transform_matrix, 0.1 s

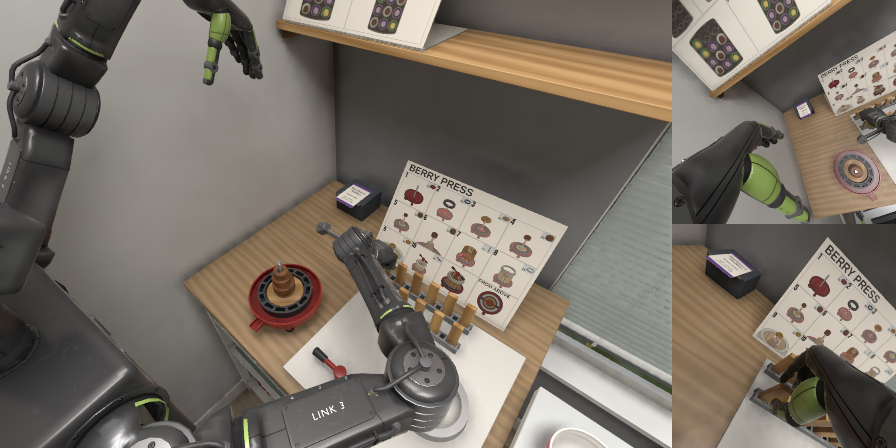R 596 -166 960, 0 0 -100, 99 -10 0, 14, tips 15 26 125, 15 67 125, 6 44 74, -10 40 66, -21 39 60. L 499 92 1440, -22 -3 -97, -97 -9 22, 96, tips 15 12 123, 21 -106 124, 4 -106 125, -13 -107 122, -28 -104 102. Base. Camera 107 -417 1651, 58 43 -69, 58 -81 -2
right matrix: 0.104 0.995 0.002 0.596 0.995 -0.104 0.004 -0.166 0.004 0.001 -1.000 0.960; gripper: 0.014; thumb: 0.015 0.026 0.125; index: 0.015 0.067 0.125; middle: 0.006 0.044 0.074; ring: -0.010 0.040 0.066; little: -0.021 0.039 0.060
left matrix: 0.090 -0.971 -0.223 0.499 -0.996 -0.085 -0.031 0.092 0.011 0.225 -0.974 1.440; gripper: 0.096; thumb: 0.015 0.012 0.123; index: 0.021 -0.106 0.124; middle: 0.004 -0.106 0.125; ring: -0.013 -0.107 0.122; little: -0.028 -0.104 0.102
base: 0.000 0.000 0.000

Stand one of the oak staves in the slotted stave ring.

right matrix: 0.104 0.995 0.001 0.597 0.995 -0.104 0.004 -0.166 0.004 0.001 -1.000 0.959; gripper: 0.007; thumb: 0.015 0.032 0.125; index: 0.015 0.063 0.125
left matrix: 0.090 -0.971 -0.223 0.499 -0.996 -0.085 -0.033 0.092 0.013 0.225 -0.974 1.440
